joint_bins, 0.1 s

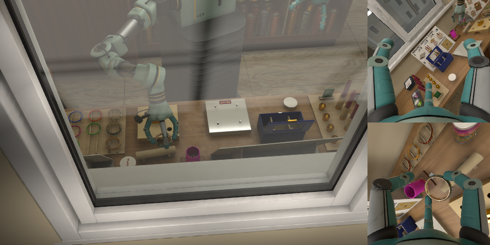R joints 80 59 -65 90 -144 99 7, 619 -435 147, 50 -9 -86, -85 16 -50, 69, tips 0 -42 146, 38 21 147, -37 20 147. L joints 14 70 20 126 131 -54 77, 434 274 350, 60 -79 -7, -79 -59 -15, 142, tips 0 82 147, 71 -41 147, -71 -41 147. Torso joints 253. Base. Camera 1416 -694 1294, -57 24 -78, 41 91 -2

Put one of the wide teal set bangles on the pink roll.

132 116 125 116 126 128 125 96 128 128 128 128 128 128 128 128 128 128 128 128 128 128 128 128 255 128 128 128 128 128 128 128 128 128 128 128 128 128
